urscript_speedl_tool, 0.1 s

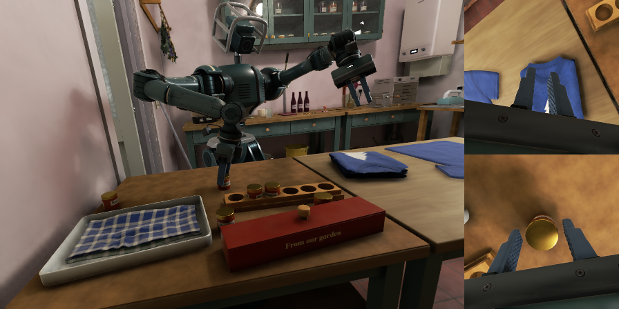R -48 246 641, -24 97 6, 21 -1 98, 57. L 390 39 656, 13 88 -45, -79 36 49, 18. Base. Camera 1105, -2 26 97, 100 8 0

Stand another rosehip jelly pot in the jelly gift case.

speedl(in_tool([0.000, 0.001, 0.004, -0.02, 0.01, 0.04]), a=5) # right
rq_move(216) # right
speedl(in_tool([0.000, 0.000, 0.000, 0.00, 0.00, 0.00]), a=5) # left
rq_move(213) # left
set_base([0.000, 0.000, 0.00])
